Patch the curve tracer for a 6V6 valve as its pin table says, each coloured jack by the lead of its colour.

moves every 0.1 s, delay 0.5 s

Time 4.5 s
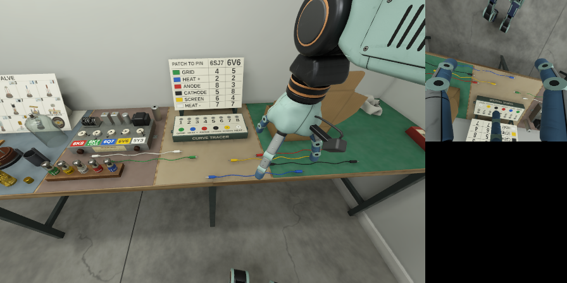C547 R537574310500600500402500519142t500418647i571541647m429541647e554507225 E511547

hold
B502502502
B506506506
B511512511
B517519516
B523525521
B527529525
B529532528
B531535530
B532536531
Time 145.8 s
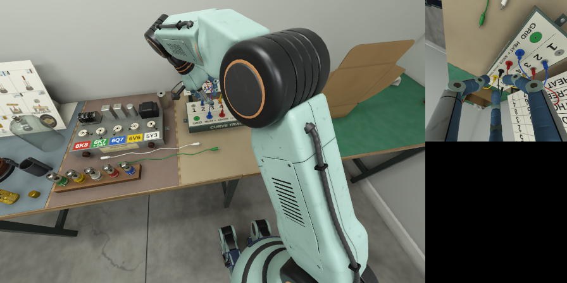C556 R496606366550586508469509595027t500479647i519511647m481510646e516530293 E490556

R501531477477472486500
R498536481476472486500
R496542484476474486500
R496546486478477487500
R497543491486486492500
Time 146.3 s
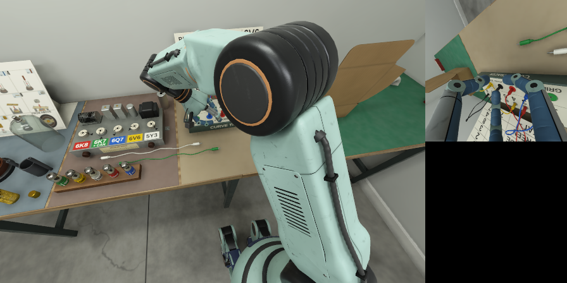C556 R500617350565576510432551553027t500479647i519511647m481510646e513529289 E490556

R498536495494494497500
R499521498
hold
hold
hold
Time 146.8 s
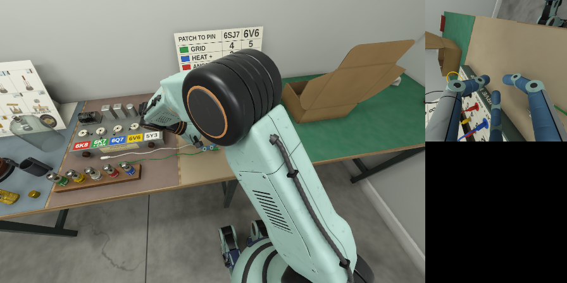C556 R500638341577562514438578492027t500479647i519511647m481510646e501541293 E490556

R501504506500501500500t500503499i496498499m503499499
R501509510t500510496i488493494m511494495
R500511507t500504499i495497498m504498499
R499511502t500509496i489494494m511494495
R500508500500500500500t500495502i505503503m495503503
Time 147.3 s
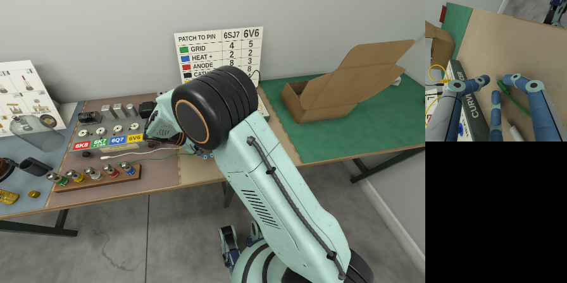C556 R499645340577562514439579489027t500479647i519511647m481510646e499544294 E490556

R500506500
Rt500494503i507506505m493505504
Ri504503502m497502502
Rm497503502
Ri504504502
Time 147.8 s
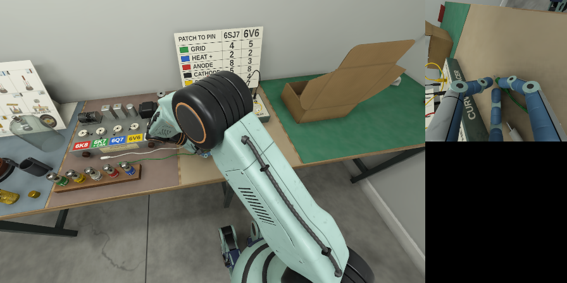C556 R499650343578562514439579489008t500488643i510505642m489505643e497548297 E490556

Ri504504502m497504502
Ri493497501m507497501
Ri484492492m516492492
hold
Ri488496493m512496493
